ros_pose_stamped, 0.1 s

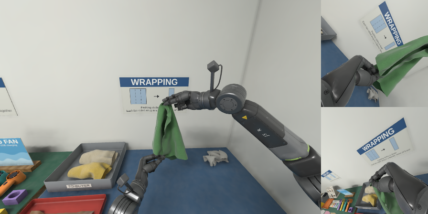R 542 -53 1306, 13 94 -31, 99 -13 0, 0, tips 11 47 123, 24 50 126, 6 60 124, -10 43 56, -22 41 51. L 512 -35 1064, 43 -89 14, -90 -43 0, 0, tips 16 -44 124, 24 -49 125, 6 -45 124, -10 -43 56, -22 -42 51. Base. Head -3 16. Camera 105 -7 1432, 95 -5 -31, -5 -100 0
right_pose: {position: {x: 0.5422, y: -0.0530, z: 1.3064}, orientation: {x: -0.609, y: -0.532, z: -0.443, w: 0.388}}
right_gripper: {position: 0.0000}
right_thumb: {thumb_x: 0.0112, thumb_y: 0.0471, thumb_z: 0.1235}
right_index: {index_x: 0.0243, index_y: 0.0501, index_z: 0.1257}
right_middle: {middle_x: 0.0056, middle_y: 0.0602, middle_z: 0.1238}
right_ring: {ring_x: -0.0096, ring_y: 0.0429, ring_z: 0.0559}
right_little: {little_x: -0.0216, little_y: 0.0415, little_z: 0.0513}
left_pose: {position: {x: 0.5120, y: -0.0346, z: 1.0640}, orientation: {x: 0.554, y: -0.350, z: 0.639, w: 0.403}}
left_gripper: {position: 0.0000}
left_thumb: {thumb_x: 0.0162, thumb_y: -0.0437, thumb_z: 0.1242}
left_index: {index_x: 0.0244, index_y: -0.0493, index_z: 0.1253}
left_middle: {middle_x: 0.0058, middle_y: -0.0446, middle_z: 0.1237}
left_ring: {ring_x: -0.0101, ring_y: -0.0434, ring_z: 0.0557}
left_little: {little_x: -0.0219, little_y: -0.0418, little_z: 0.0510}
base: {forward: 0.0000, left: 0.0000, turn_left: 0.000}
head: {pan: -0.052, tilt: 0.280}

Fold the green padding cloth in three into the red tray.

right_pose: {position: {x: 0.5422, y: -0.0530, z: 1.3065}, orientation: {x: -0.609, y: -0.532, z: -0.443, w: 0.388}}
right_thumb: {thumb_x: 0.0201, thumb_y: 0.0829, thumb_z: 0.1025}
right_index: {index_x: 0.0168, index_y: 0.0295, index_z: 0.1154}
right_middle: {middle_x: 0.0054, middle_y: 0.0447, middle_z: 0.1163}
right_ring: {ring_x: -0.0097, ring_y: 0.0431, ring_z: 0.0557}
right_little: {little_x: -0.0213, little_y: 0.0415, little_z: 0.0513}
left_pose: {position: {x: 0.5063, y: -0.0220, z: 1.0687}, orientation: {x: 0.560, y: -0.368, z: 0.620, w: 0.407}}
left_thumb: {thumb_x: 0.0203, thumb_y: -0.0813, thumb_z: 0.1018}
left_index: {index_x: 0.0173, index_y: -0.0303, index_z: 0.1158}
left_middle: {middle_x: 0.0039, middle_y: -0.0291, middle_z: 0.1129}
left_ring: {ring_x: -0.0100, ring_y: -0.0429, ring_z: 0.0558}
left_little: {little_x: -0.0214, little_y: -0.0415, little_z: 0.0510}
